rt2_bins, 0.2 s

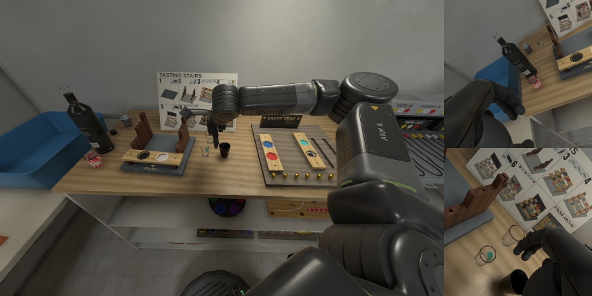R 496 -236 137, 0 -2 -100, 96 -26 1, 64, tips 15 8 125, 24 87 125, 6 87 125, -10 40 65, -21 39 59. L 403 300 308, 8 -3 -100, -96 26 -9, 36, tips 16 -21 124, 23 -72 125, 6 -72 126, -10 -40 66, -22 -39 60. Base. Head -29 40. Camera 90 -41 499, 64 -37 -68, -48 -88 2

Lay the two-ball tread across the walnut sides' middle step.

0 115 95 125 128 129 155 79 128 126 128 128 129 128 128 128 128 128 128 129 128 128 128 128 128 128 128 128 128 158 128 128 128 128 128 128 128 128 128 128 128 128 128 128 128 128 128 128 128 128
